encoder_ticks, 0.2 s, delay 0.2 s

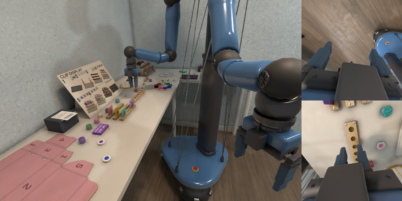R joints -11 -2 110 -1 -108 -40, 414 -154 114, 0 -1 -100, 78 -63 1, 27. L joints 64 27 77 0 -104 -64, 307 677 146, 0 0 -100, 0 -100 0, 94. Torso joints 773. Base. Camera 626 856 473, -28 -86 -43, -94 34 -7
1926,2029,3299,2041,815,1589,27,2773,2353,2923,2048,868,1323,94,773,0,0,2048

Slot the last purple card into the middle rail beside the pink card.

1802,2141,3145,2050,859,1710,27,2774,2353,2923,2048,867,1322,94,773,0,0,2048
